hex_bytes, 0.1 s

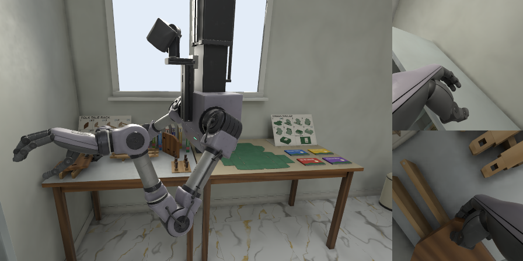R -729 600 1328, -77 47 -42, 39 88 28, 14, tips 15 30 123, 22 59 125, 5 58 125, -11 40 60, -27 38 54. L -361 217 436, -68 61 -40, 62 77 12, 49, tips 15 -15 124, 23 -79 126, 5 -79 125, -14 -80 122, -35 -80 110. Base. Camera 1438, 1 28 96, 100 -2 0

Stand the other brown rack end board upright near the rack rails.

7FF77B7B979C87872DFFF8008008008008008008008008008008008007FF8087F38008008008008008007C7800800800800800800800800800800800800800800800800800800
